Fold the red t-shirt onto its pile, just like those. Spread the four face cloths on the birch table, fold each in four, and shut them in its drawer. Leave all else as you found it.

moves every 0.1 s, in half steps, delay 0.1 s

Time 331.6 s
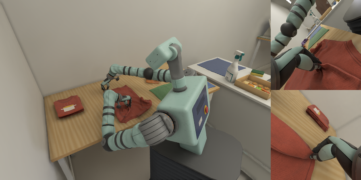C533 R432680521500600500406500467000t513531606i518542606m505543606e522635505 L483678466519597516426525438000t510466605i518462604m502459607e462671381

R499498491 L491502494
R499498491 L494502494498500504500
R501498494501498502500
hold
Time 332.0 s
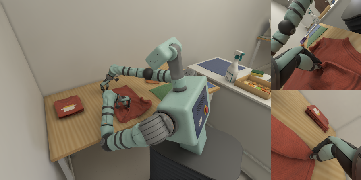C533 R430680520499600499406499467000t513531606i518542606m505543606e520634504 L480679465516598513425521437000t510466605i518462604m502459607e461670381

hold
hold
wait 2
R506498494
hold
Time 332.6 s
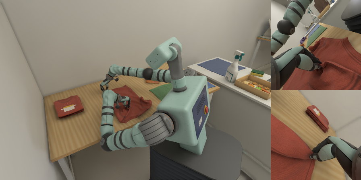C533 R430680520498600500406498466000t513531606i518542606m505543606e520635504 L480679465516598513425521437000t510466605i518462604m502459607e460670381

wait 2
R505496497t504534482i497478488m500490494 L501496497t507468482i497517490m502512492
R505494497t502517492i499493496m499501497 Lt505485493i499503498m501500497
Rt500496498i500512501m499512500 L502494499t503507499i500485501m501488499
R505494497t500487499i500516500m501517500 L502494499t503515500i500481502m501481501
